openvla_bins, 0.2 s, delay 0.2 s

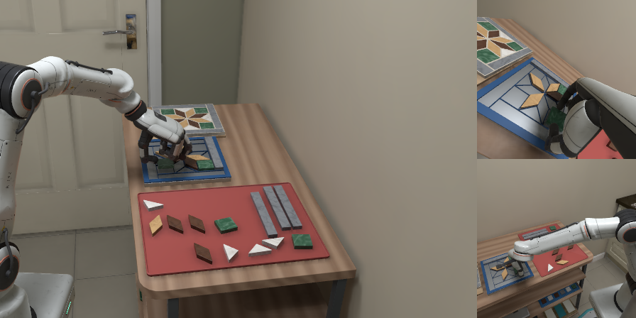R -218 13 1652, -6 86 51, 97 -6 22, 23, tips 24 37 155, 24 98 157, 9 64 89, -14 61 80, -31 59 73. Base. Camera 891, 6 -86 -50

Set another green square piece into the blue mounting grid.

127 132 130 128 129 129 13 128 128 128 128 128 128 128 128 128 128 128 128 128 128 128 128 128 128
